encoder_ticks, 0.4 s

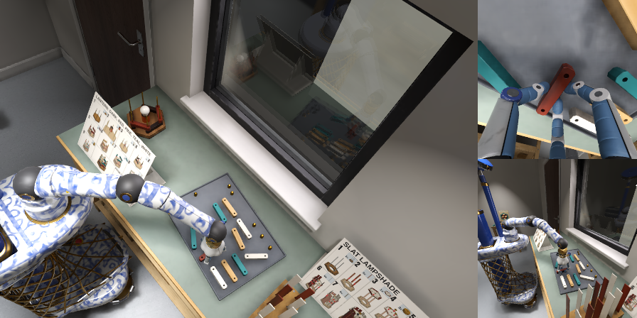R joints 47 73 -21 47 23 63 31, 428 -515 26, 1 0 -100, -9 -100 0, 25, tips 0 -23 147, 17 10 146, -17 10 146. Torso joints 586. Base. Camera 58 -762 1423, 47 30 -83, 71 -69 15
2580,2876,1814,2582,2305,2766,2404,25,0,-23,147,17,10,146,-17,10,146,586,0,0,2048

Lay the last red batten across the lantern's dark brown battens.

2580,2877,1814,2582,2305,2766,2404,6,0,-15,145,14,6,144,-14,6,144,586,0,0,2048
